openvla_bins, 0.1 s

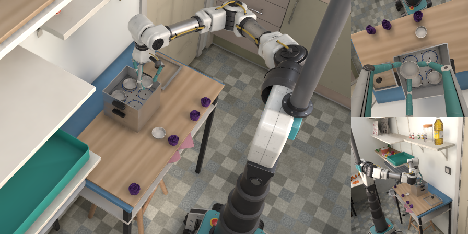R -118 -142 1926, 0 59 81, -97 19 -14, 52, tips 0 -33 199, 28 16 200, -28 16 200. Base. Camera 1640, 8 -60 -79

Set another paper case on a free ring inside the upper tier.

128 130 130 128 128 128 71 128 128 128 128 128 128 128 128 128 128 128 128
